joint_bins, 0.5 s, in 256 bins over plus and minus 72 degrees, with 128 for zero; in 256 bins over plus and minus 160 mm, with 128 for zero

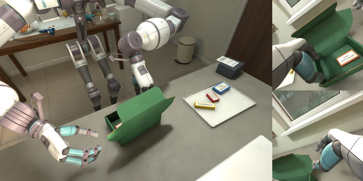R joints 67 65 -54 98 84 -18 55, 805 -293 948, 24 83 -51, 96 -27 1, 37, tips 21 29 153, 30 87 154, 6 86 155. L joints 92 32 -79 113 35 -86 75, 704 -10 906, 1 0 -100, -100 3 -1, 55, tips 22 -20 153, 29 -95 154, 6 -96 155. Torso joints 456. Base. Camera 1101 -300 1420, -61 39 -69, 58 82 -5

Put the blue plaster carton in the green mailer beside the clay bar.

128 128 128 128 128 128 128 79 128 128 128 128 128 128 128 128 128 126 152 131 134 134 142 117 118 128 128 128 128 128 128 128 128 128 129 128 128 128
